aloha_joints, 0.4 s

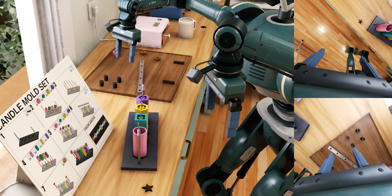R joints 107 65 -100 98 -83 89 -4, 477 -347 147, 10 4 -99, 59 -80 2, 59. L joints 149 63 -124 105 -61 104 -143, 380 336 284, 0 0 -100, 0 -100 0, 110. Torso joints 369. Base. Camera 733 1017 786, -21 -83 -51, -97 24 0
[2.603, 1.098, -2.166, 1.824, -1.071, 1.808, -2.490, 1.00, 1.872, 1.126, -1.741, 1.702, -1.447, 1.551, -0.066, 0.53, 0.369, 0.000, 0.000, 0.000]

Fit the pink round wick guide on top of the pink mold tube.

[2.603, 1.097, -2.165, 1.823, -1.071, 1.809, -2.490, 1.00, 1.882, 1.306, -1.794, 1.548, -1.483, 1.513, -0.214, 0.53, 0.368, 0.000, 0.000, 0.000]
